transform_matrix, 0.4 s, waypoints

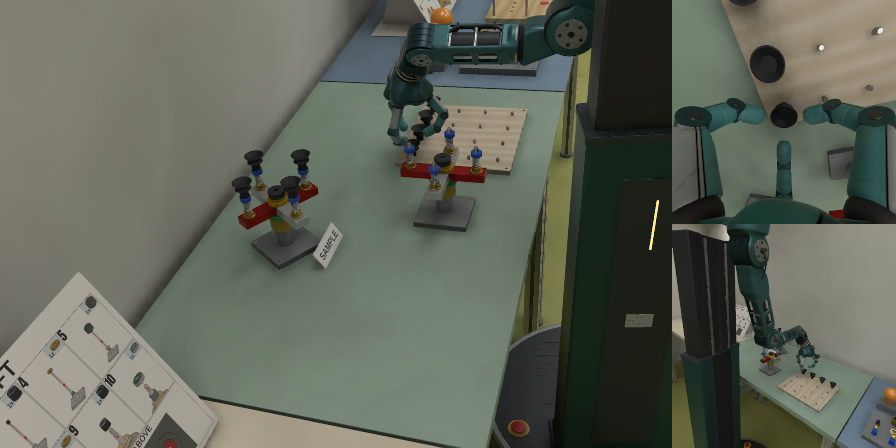R 193 402 55, 0 0 -100, -85 -53 0, 47, tips 0 -32 136, 28 16 136, -28 16 136. Base. Camera -1213 316 877, 79 15 -59, 10 -99 -12
matrix: 0.534 -0.845 -0.002 0.193 -0.845 -0.534 -0.003 0.402 0.001 0.003 -1.000 0.055; gripper: 0.047; thumb: 0.000 -0.032 0.136; index: 0.028 0.016 0.136; middle: -0.028 0.016 0.136
base: 0.000 0.000 0.000

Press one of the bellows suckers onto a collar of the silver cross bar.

matrix: 0.535 -0.845 -0.001 0.192 -0.845 -0.535 0.000 0.403 0.000 0.001 -1.000 0.042; gripper: 0.040; thumb: 0.000 -0.028 0.136; index: 0.024 0.014 0.136; middle: -0.024 0.014 0.136
